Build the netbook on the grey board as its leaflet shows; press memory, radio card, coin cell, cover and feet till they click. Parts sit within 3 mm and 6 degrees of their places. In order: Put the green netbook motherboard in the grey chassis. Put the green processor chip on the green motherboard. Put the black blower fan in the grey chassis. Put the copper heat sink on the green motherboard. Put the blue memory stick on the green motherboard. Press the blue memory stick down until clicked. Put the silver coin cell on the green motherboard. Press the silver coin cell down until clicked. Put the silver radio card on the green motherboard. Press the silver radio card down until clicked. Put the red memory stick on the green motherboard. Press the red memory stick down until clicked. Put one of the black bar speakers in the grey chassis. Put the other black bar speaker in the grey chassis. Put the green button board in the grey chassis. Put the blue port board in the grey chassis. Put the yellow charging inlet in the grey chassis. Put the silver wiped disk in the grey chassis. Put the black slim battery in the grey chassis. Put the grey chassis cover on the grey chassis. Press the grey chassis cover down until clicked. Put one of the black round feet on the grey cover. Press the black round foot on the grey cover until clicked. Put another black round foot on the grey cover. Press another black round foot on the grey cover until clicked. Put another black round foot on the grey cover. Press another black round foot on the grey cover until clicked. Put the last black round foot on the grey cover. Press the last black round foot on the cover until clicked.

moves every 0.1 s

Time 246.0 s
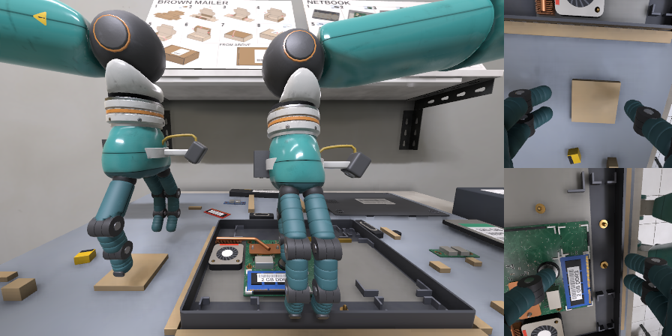C508 R512529292500598480500480402068t500459644i512544647m488544647e586457300 L466526304500600501500501400072t500545645i512456646m488457646e393458288 E500508

R501497496
R501489497495499500500t500493502
R500484499t500495501
R500487500t500501500
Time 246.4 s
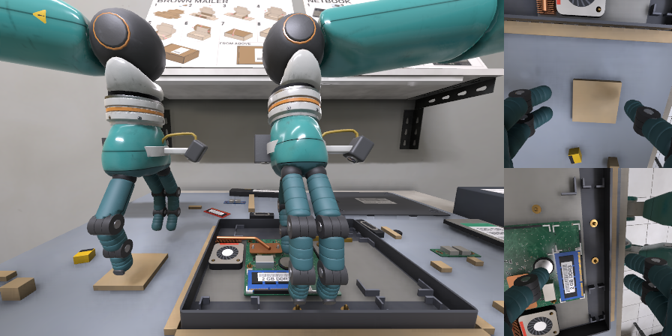C508 R512524291500597476501476403076t500451647i512544647m488544647e587455299 L466525304500600501500501400072t500545645i512456646m488457646e393457288 E500508

Rt500503499
hold
hold
hold
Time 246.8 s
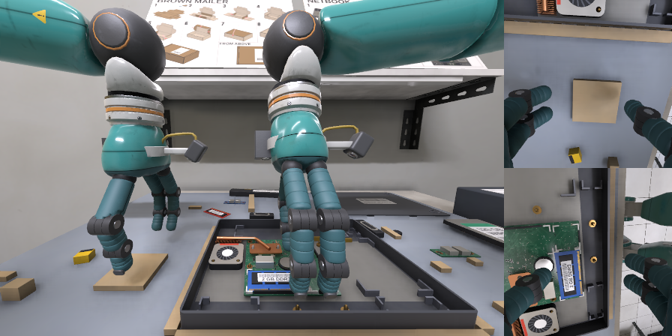C508 R513524291500597475501475403072t500455646i512544647m488544647e587455299 L466525304500600501500501400072t500545645i512456646m488457646e393457288 E500508

B500495500
B500487500
B500479500
B500473500
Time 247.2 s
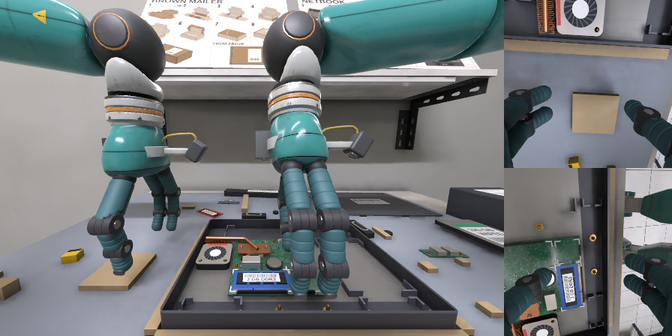C508 R513524291500597475501475403072t500455646i512544647m488544647e585455299 L466526304500600501500501400072t500545645i512456646m488457646e392457288 E500508

B499471500
B499473500
B500477500
B500485501
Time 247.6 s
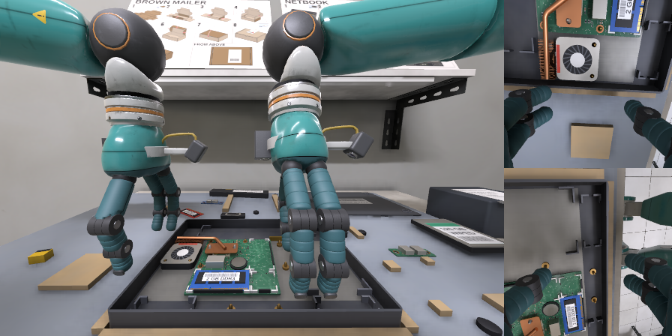C508 R513524291500597475501475403072t500455646i512544647m488544647e586455299 L466525304500600501500501400072t500545645i512456646m488457646e392457288 E500508

hold
hold
hold
R504500507501500500500t500506493i500492489m500492489 L496500499500494500500t500494493i500508489m500508489 B500499500
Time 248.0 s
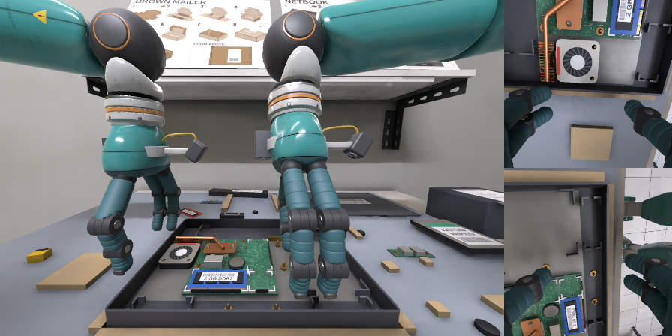C508 R513524291500597475501475403071t500455645i512544647m488544646e587455299 L466526304500600501501501400071t500545645i512457646m488457646e393457288 E500508

R511501517503501500500t500510488i500488484m500488484 L494500498500486500500t500489488i500512484m500512484
R519502531505502500500t500511485i500489486m500489486 L488500495500474500500t500488485i500511486m500511486
R525502544508502499500t500509490i500490493m500490493 L480501493500464500500t500491490i500510493m500509493
R530502553509502499500t500506495i500490498m500490498e519496491 L474501491500456500500t500494495i500503498m500503498
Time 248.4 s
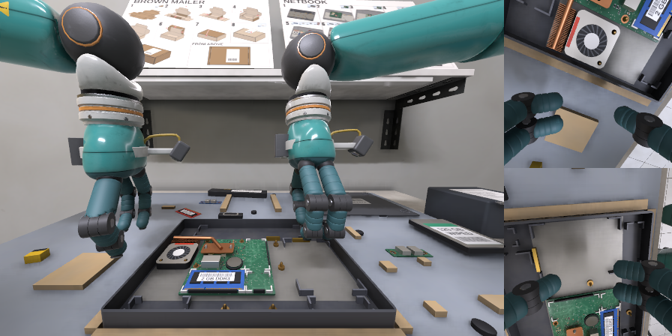C508 R521525306500599484498484401043t500468631i512529631m488529631e592455297 L459526302500600501543501410042t500531630i512472631m488471631e388457284 E500508

R532502556510502500500t500504498i500494499m500494499e517495491 L474500491500452500500i500504500m500504500
R532502555510502500500t500503499i500494499m500494499 L474500490500450500500t500497499i500502500
R529502550509501499500t500505500i500496499m500496499 L473500490500449500500t500506505i500503500m500502500
R521503536507501499500t500503500i500500499m500500499 L472501491500450500500t500498500i500501500e481493474
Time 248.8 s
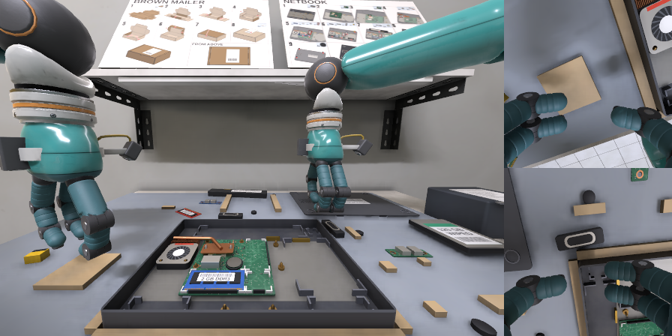C508 R534526329500600497496497400031t500473629i512522630m488522630e598455294 L447526298500600501593500462040t500531632i512474631m488474631e379455273 E500508

R513501522505501500500t500505499i500499499m500499499 L473501491500450500500e483491473
R506500510t500502500i500497500m500497500 L474500491500450500500e484490472
R502500504t500504501i500496501m500496501 L473500491500449500500
Rt500504501 L473500493500450500500
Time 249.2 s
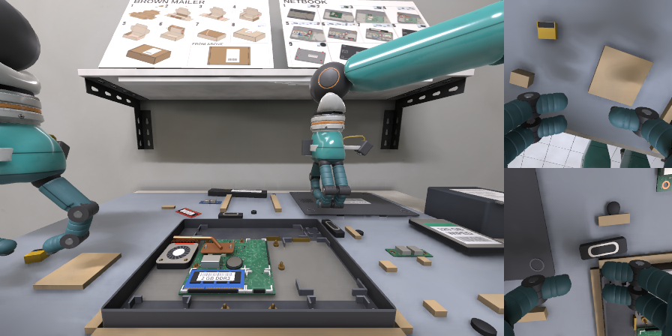C508 R537526333500600500495500400025t500477630i512519631m488519630e599455293 L436526294500600501594500535036t500527629i512474631m488474631e371451261 E500508

Rt500502500i500500501m500500501 L472500495499450500500
Rt500504497i500496498m500496498 L472501495500450500500
Rt500502500i500499500m500499500 L472501494500450500500
Rt500503499i500496499m500496499 L472500492500450500500
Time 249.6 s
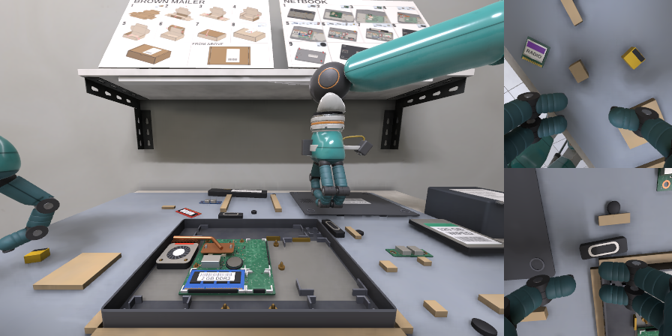C508 R537526333500600500495500400019t500481629i512517630m488517630e599455293 L423526292500600501546499589036t500527629i512474631m488474631e367448248 E500508

Rt500500502i500501501m500501501 L472500491500450500500
Rt500500501 L473500489499449500500
L474501489499450500500
Ri500501500m500501500 L476504489500453500500
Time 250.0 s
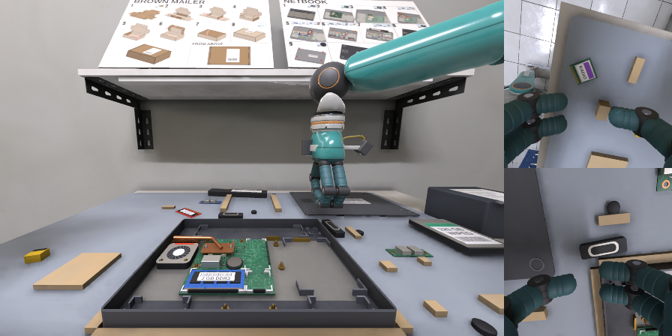C508 R537526333500600500495500400020t500481630i512518631m488518631e599455293 L412526287500600501474499596036t500527629i512474631m488474631e365444235 E500508

L480508489500459500500
L487513492499473500500
L495515496500489500500
R500500500 L499510499500497500500
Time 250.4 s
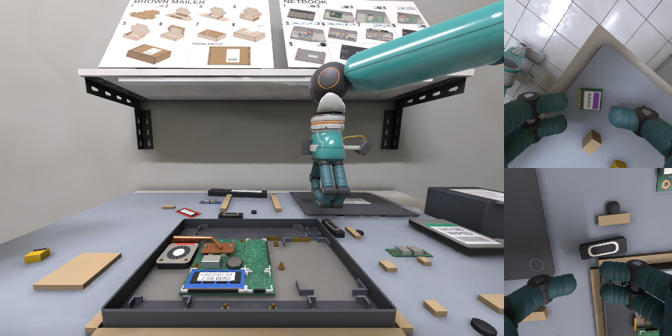C508 R537526333500600500495500400020t500481630i512518631m488518631e599455293 L407532284501600501444500583036t500527629i512474631m488474631e365442230 E500508

hold
L500501500
hold
L500501500
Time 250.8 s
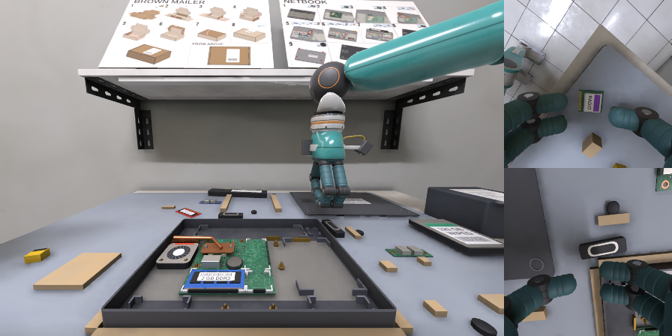C508 R537526333500600500495500400020t500481630i512518631m488518631e599455293 L407532284501600500444500583036t500527629i512474631m488474631e365442230 E500508

L499506501500501500500
L499511502501501500500
L499513502
L499512501
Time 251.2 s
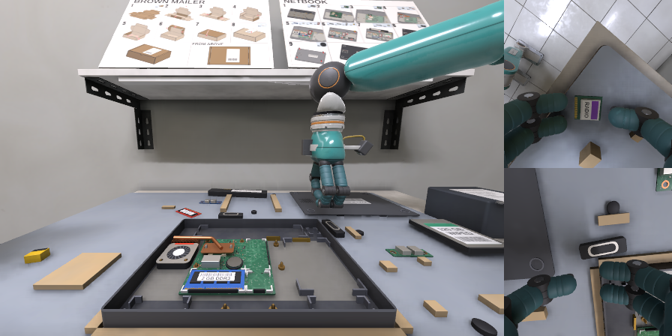C508 R537526333500600500495500400020t500481630i512518631m488518631e599455293 L407537285501600501444499583036t500527629i512474631m488474631e365443232 E500508

L500507500
hold
Lt500496500i500504500m500505500
hold
hold
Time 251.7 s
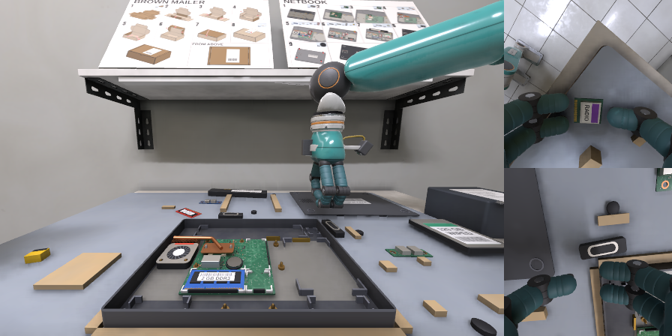C508 R537526333500600500495500400020t500481630i512518631m488518631e599455293 L407537285501600501444499583031t500525629i512477630m488477630e364444232 E500508

Lt500497501i500504501m500504501
L500502499i500504501m500504501
Lt500497500m500504500
Lt500496500i500504500
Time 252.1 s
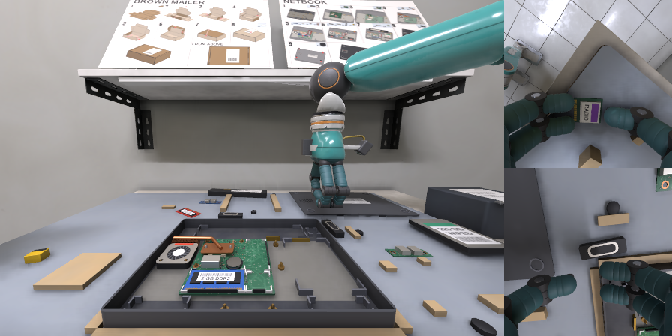C508 R537526333500600500495500400020t500481630i512518631m488518631e599455293 L407537285501600502444499583024t500522630i512480630m488481631e364444232 E500508

Lt500496500m500502500
Lt500501500i500500501m500501500
Lt500499499i500501500m500502500
Lt500497498i500503499m500504499
Lt500495498i500504499m500505499
L499500500
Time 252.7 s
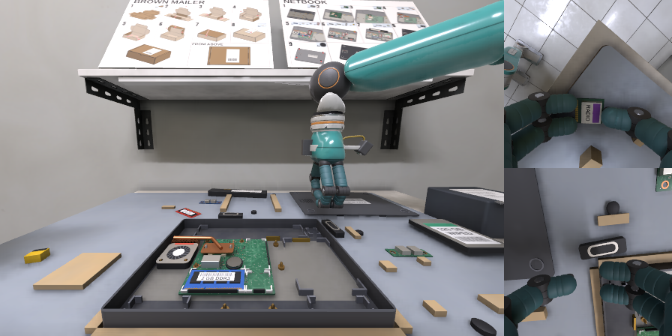C508 R537526333500600500495500400020t500481630i512518631m488518631e599455293 L407537285501600501444499583020t500520629i512483630m488483630e364444232 E500508

L499498500
L499492500t500495498i500504499m500505498
L500483500
L501481500t500494498
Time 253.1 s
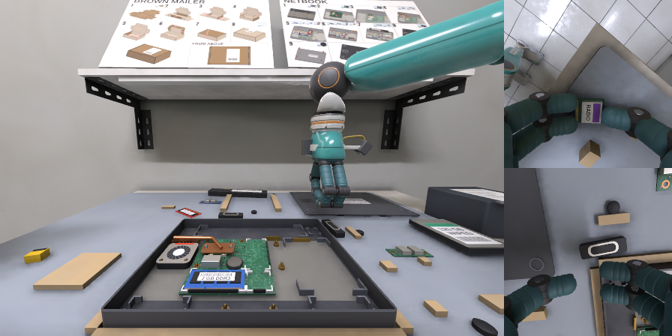C508 R537526333500600500495500400020t500481630i512518631m488518631e600455293 L407534285501600501444499583020t500520629i512483630m488483631e365442230 E500508

L501484500
L500490500
Lt500495498
L500499500t500496498i500503499m500504498
